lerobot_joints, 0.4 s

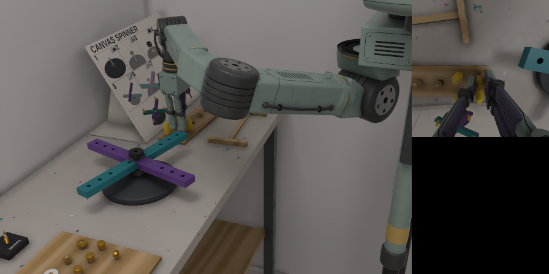R joints -64 104 82 109 74 93 133, 684 61 62, 0 0 -100, -2 100 0, 16. Torso joints 619. Camera 37 1022 595, 45 -77 -45, -87 -49 -5
{"j1.pos": -63.9, "j2.pos": 104.3, "j3.pos": 82.0, "j4.pos": 108.8, "j5.pos": 74.1, "j6.pos": 92.6, "j7.pos": 132.5, "grip.pos": 13, "t1.pos": 618.9}

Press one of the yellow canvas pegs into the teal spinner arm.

{"j1.pos": -71.7, "j2.pos": 106.0, "j3.pos": 75.2, "j4.pos": 108.3, "j5.pos": 70.2, "j6.pos": 98.6, "j7.pos": 144.1, "grip.pos": 5, "t1.pos": 618.8}
